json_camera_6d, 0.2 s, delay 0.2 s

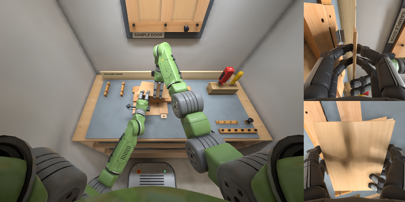R 46 -76 755, -3 69 73, -15 71 -68, 126, tips 19 -76 145, 18 78 144, -18 78 144, -18 -78 145. L -38 -49 727, 17 -73 66, 3 -67 -74, 0, tips 18 8 145, 18 -8 145, -18 -8 147, -18 8 146. Base. Head 0 56. Camera 701, 0 -56 -83
{"right": {"position": [0.046, -0.076, 0.755], "rotation": [0.988, 0.132, -0.083, -0.153, 0.714, -0.683], "gripper": 0.126, "thumb": [0.019, -0.076, 0.145], "index": [0.018, 0.078, 0.144], "middle": [-0.018, 0.078, 0.144], "ring": [-0.018, -0.078, 0.145]}, "left": {"position": [-0.038, -0.049, 0.727], "rotation": [-0.985, -0.145, 0.095, 0.026, -0.667, -0.745], "gripper": 0.000, "thumb": [0.018, 0.008, 0.145], "index": [0.018, -0.008, 0.145], "middle": [-0.018, -0.008, 0.147], "ring": [-0.018, 0.008, 0.146]}, "base": [0.000, 0.000, 0.000], "head": [-0.002, 0.978]}

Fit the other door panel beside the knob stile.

{"right": {"position": [0.046, -0.076, 0.755], "rotation": [0.988, 0.132, -0.084, -0.153, 0.714, -0.683], "gripper": 0.120, "thumb": [0.019, -0.056, 0.151], "index": [0.018, 0.046, 0.152], "middle": [-0.018, 0.044, 0.152], "ring": [-0.018, -0.045, 0.152]}, "left": {"position": [-0.038, -0.049, 0.727], "rotation": [-0.985, -0.144, 0.096, 0.024, -0.666, -0.746], "gripper": 0.000, "thumb": [0.018, 0.002, 0.142], "index": [0.018, 0.001, 0.141], "middle": [-0.018, 0.002, 0.143], "ring": [-0.018, -0.001, 0.142]}, "base": [0.000, 0.000, 0.000], "head": [-0.002, 0.977]}
